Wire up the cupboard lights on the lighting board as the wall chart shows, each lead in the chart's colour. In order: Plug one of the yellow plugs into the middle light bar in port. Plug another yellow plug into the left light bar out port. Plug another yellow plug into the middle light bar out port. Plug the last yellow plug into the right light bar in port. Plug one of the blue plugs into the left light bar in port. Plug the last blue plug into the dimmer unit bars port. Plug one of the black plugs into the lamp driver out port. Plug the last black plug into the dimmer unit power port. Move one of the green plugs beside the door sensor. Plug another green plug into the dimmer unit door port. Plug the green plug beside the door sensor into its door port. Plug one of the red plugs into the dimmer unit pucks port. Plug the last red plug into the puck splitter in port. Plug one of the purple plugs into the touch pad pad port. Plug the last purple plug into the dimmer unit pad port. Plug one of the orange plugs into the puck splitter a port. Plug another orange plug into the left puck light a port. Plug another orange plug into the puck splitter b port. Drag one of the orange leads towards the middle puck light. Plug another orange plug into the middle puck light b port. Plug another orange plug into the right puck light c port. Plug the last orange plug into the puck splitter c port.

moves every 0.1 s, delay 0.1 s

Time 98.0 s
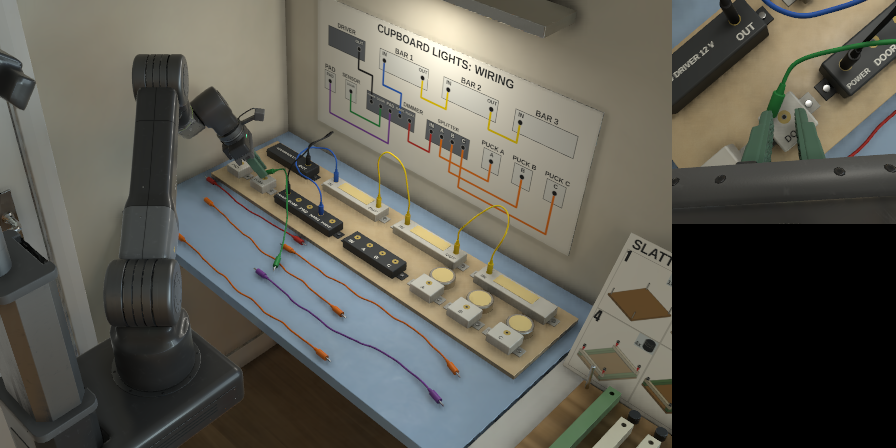C538 R458794682550587507515500401021e418688606

R500499499500500501479
hold
R500499499500500500500
hold
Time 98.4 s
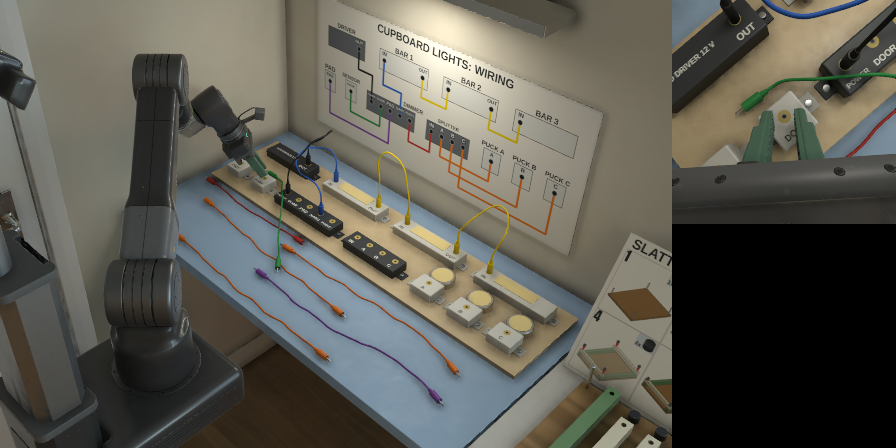C538 R458794682549587507515500401008e418688606

hold
hold
hold
hold
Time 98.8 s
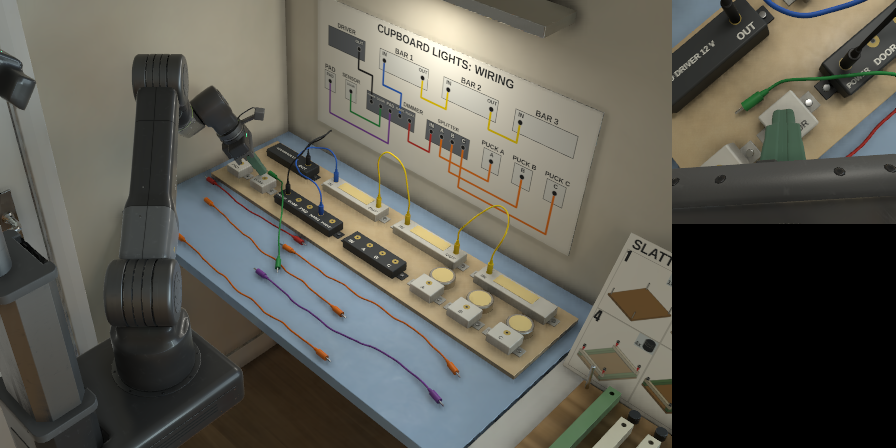C538 R458794683549587507515500401000e418688606

R500507499500500505500
R500514499499500508500
R501511498500500503500
R500504498501500495500
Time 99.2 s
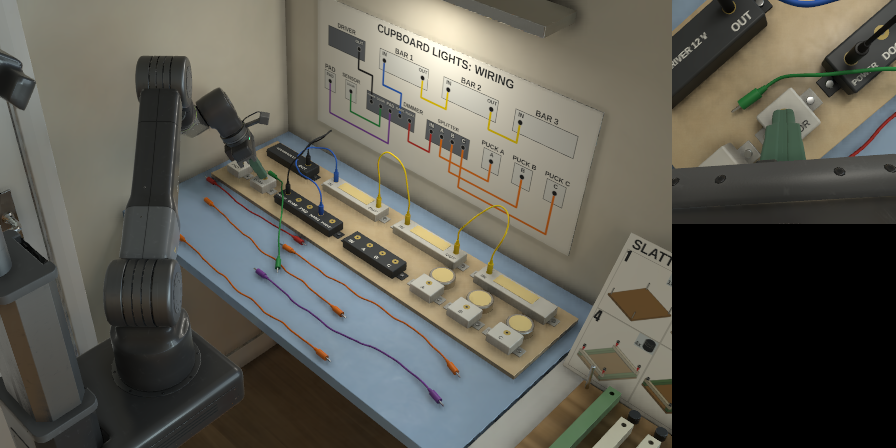C538 R458797683543590506515500401000e420689606

R500503498501500490500
R499503498501500490500
R500503498500500497500
R500504498499500505500
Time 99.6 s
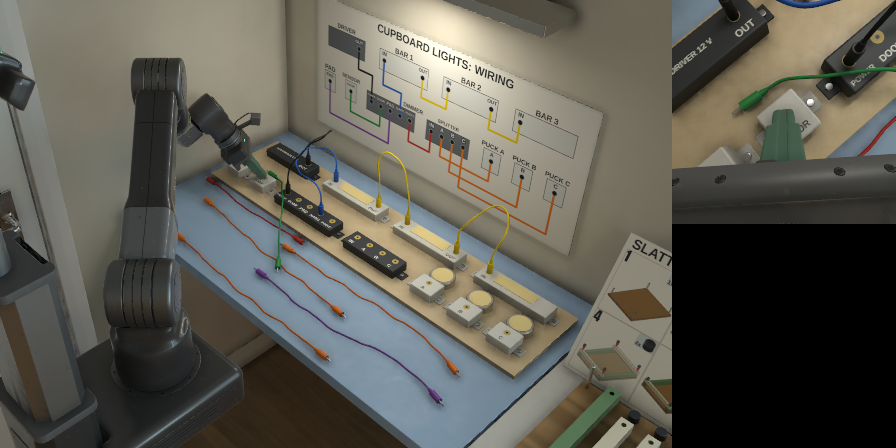C538 R458797683554584508515500401000e417691607

R500504498499500506500
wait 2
R500501499
R500500499500500500524
hold
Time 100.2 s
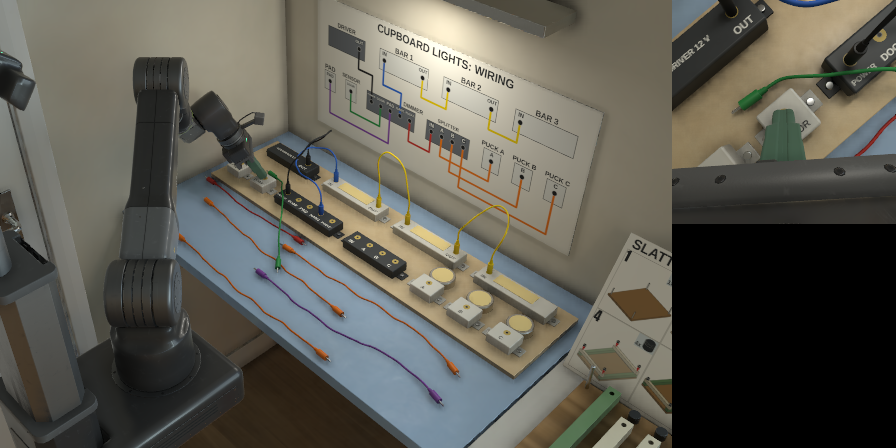C538 R458797683550587507515500401000e418690607

hold
hold
hold
hold
R500497497
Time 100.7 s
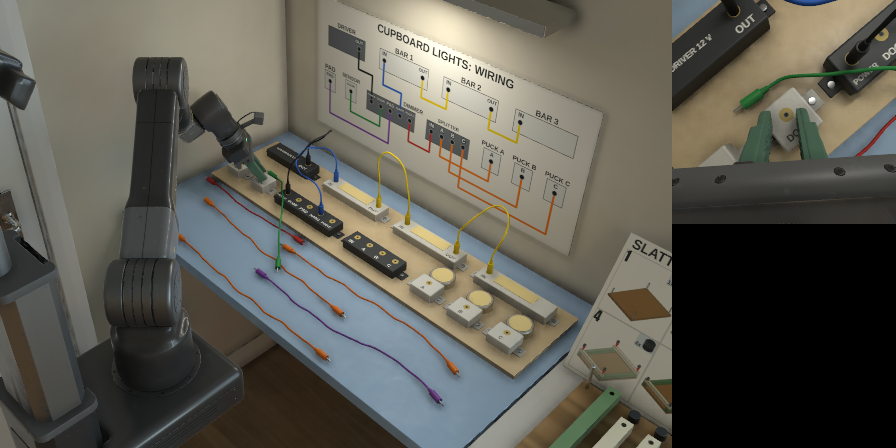C538 R458797683550587508515500401023e418690607

R493486495
R484473491
R475474474500497504500
R471483458499492508500
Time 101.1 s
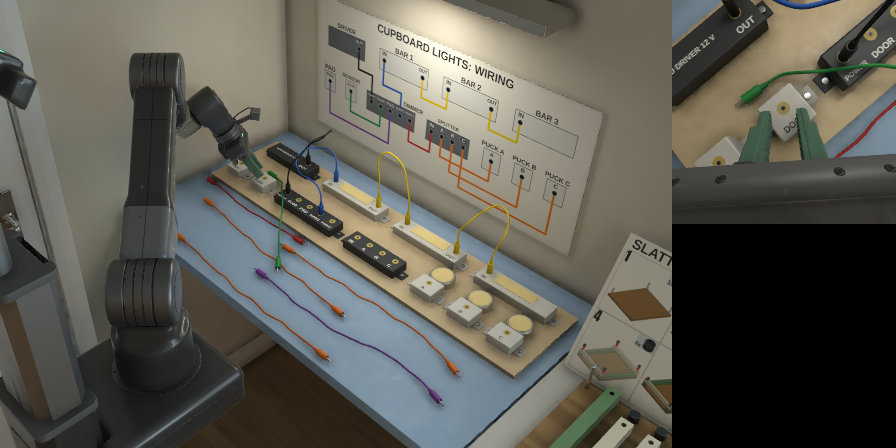C538 R455792681550587508515500401024e416685604

R482491452496486515500
R497496454493480521500
R509499459490477524500
R513500463488476524500
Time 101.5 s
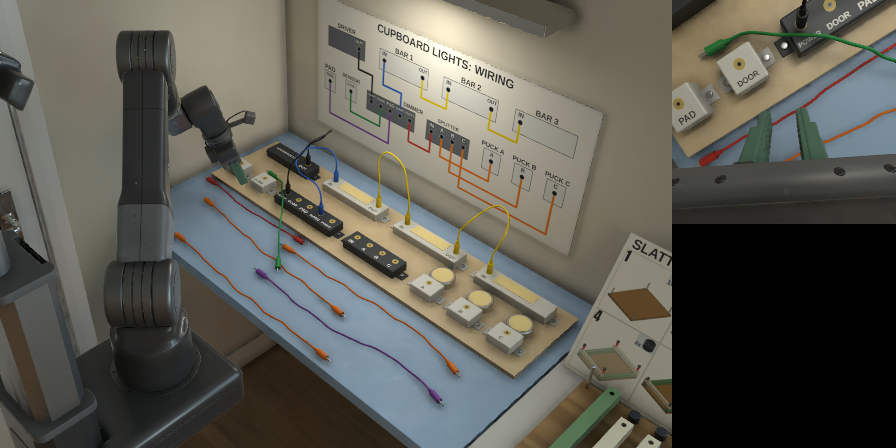C538 R447787663529595510534500406024e418668591

R514501467486476523500
R514501469485476522497
R515501470483477520500
R516501471481477518500
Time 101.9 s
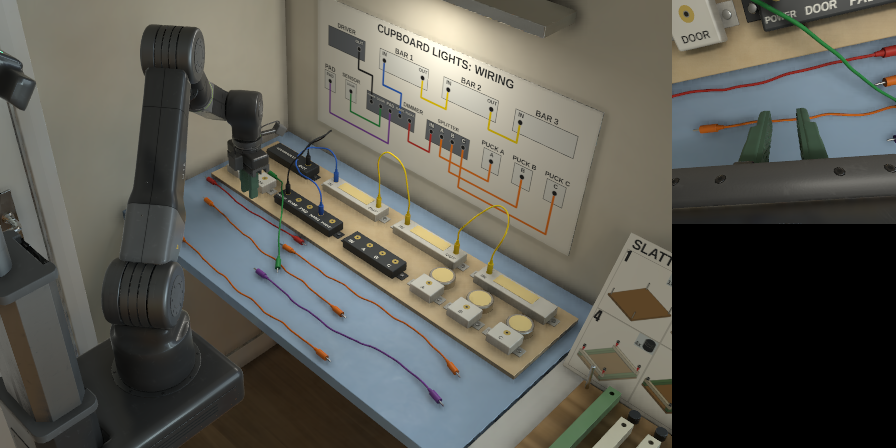C538 R453787648495600495565500424024e431666588

R516502471479476517500
R517503470477476515500
R518504469476476512500
R518505468476476510500
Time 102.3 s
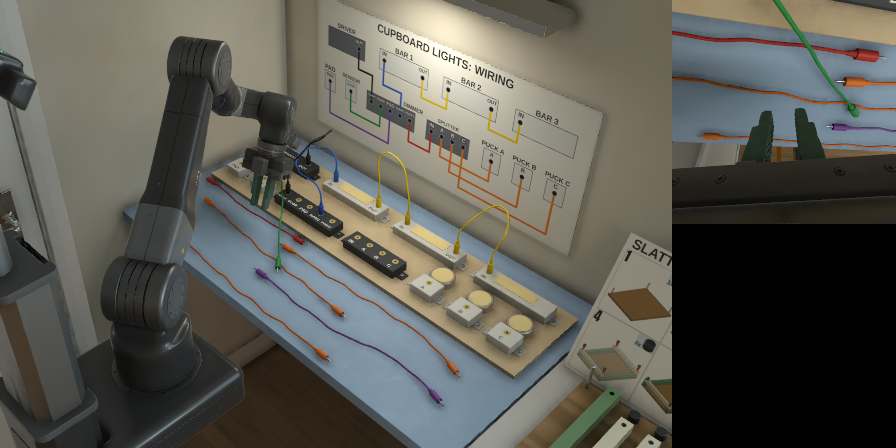C538 R460788636479590461587500451021e440676595

R519507467476477508500
R520510466476478506500
R517512469479481504500
R514512474485486502500
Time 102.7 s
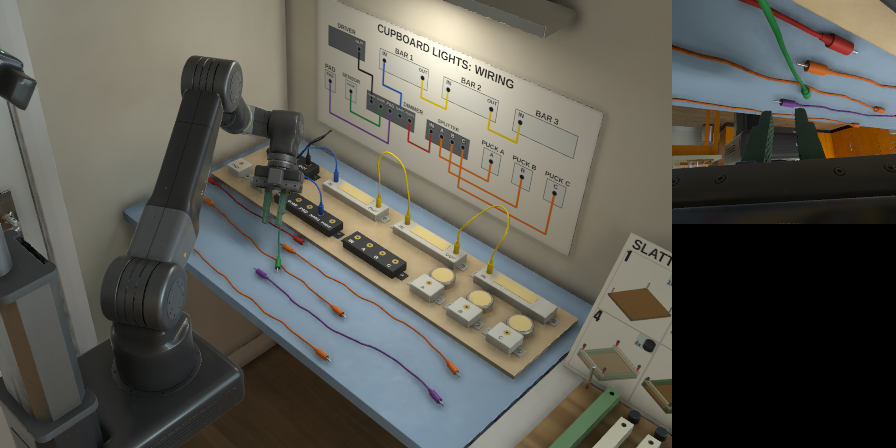C538 R468792623488567427599500484021e443690604

R508507484492492500500
R503502493
hold
hold
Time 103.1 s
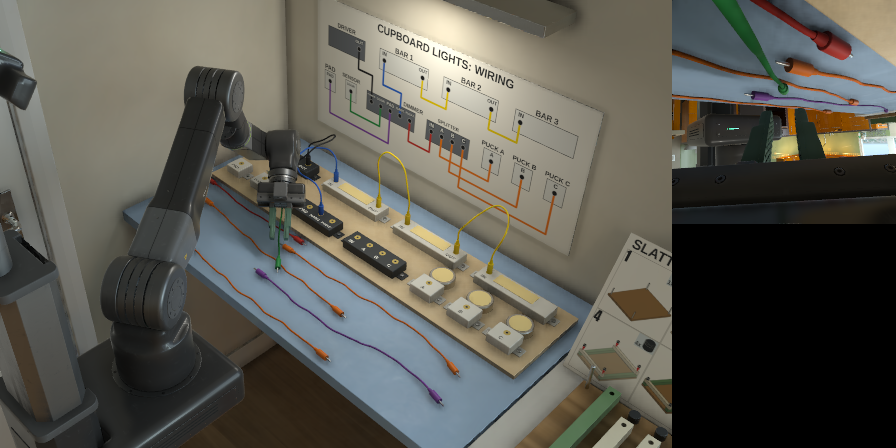C538 R472795616497556417600500497021e443696607

hold
R500506489505500500500
R499513480510500500500
R499516476512500499500
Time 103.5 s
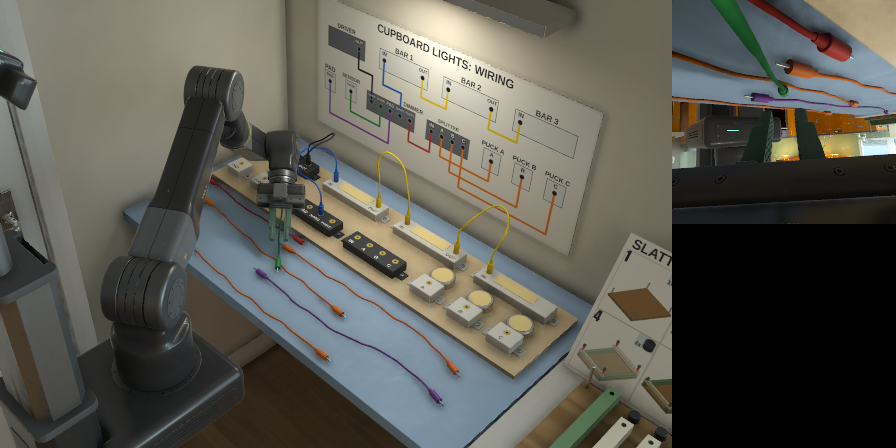C538 R472796615498558419600500497021e443694606

R500517480511500499500
R500515486
R500512492502500500500
R500507496
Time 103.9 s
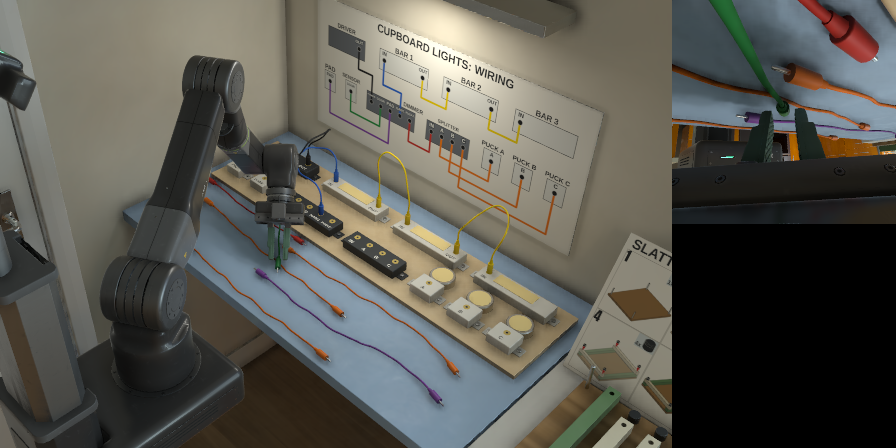C538 R472803606498569427600500497021e444688603

hold
hold
R500499499501500500479
hold
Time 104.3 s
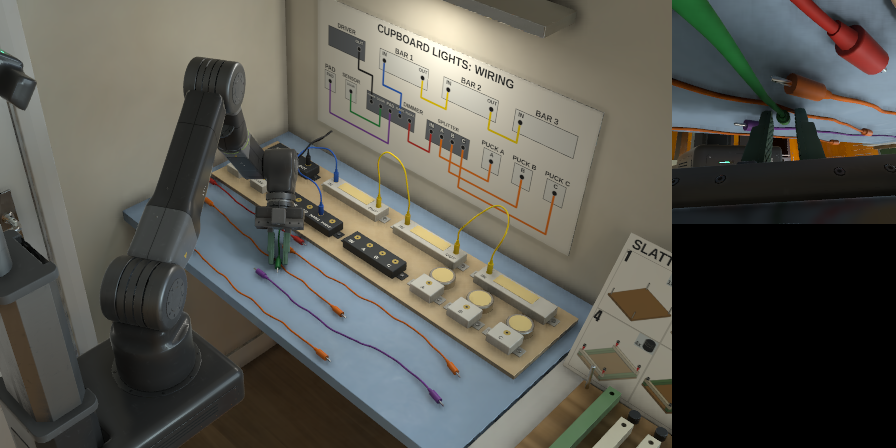C538 R472805605498569428600500497021e444689603

hold
hold
hold
hold
R498488501
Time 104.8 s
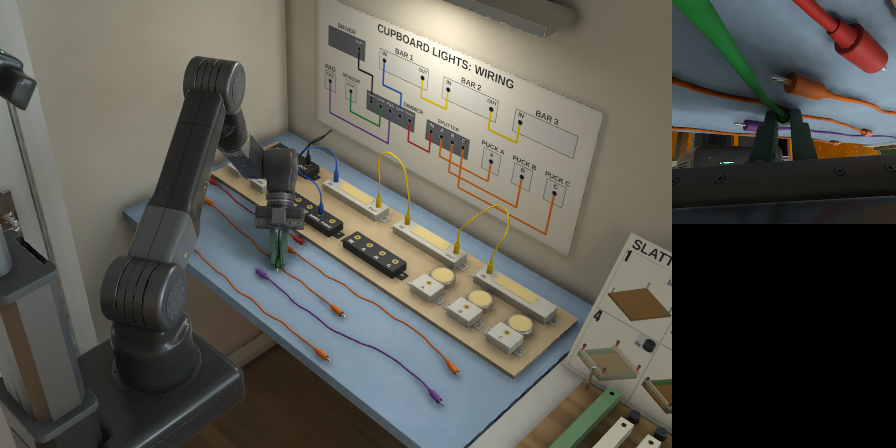C538 R472805606498570428600500497012e444689603

R495475503
R493462505
R492454506501501500500
R491448511504501500500
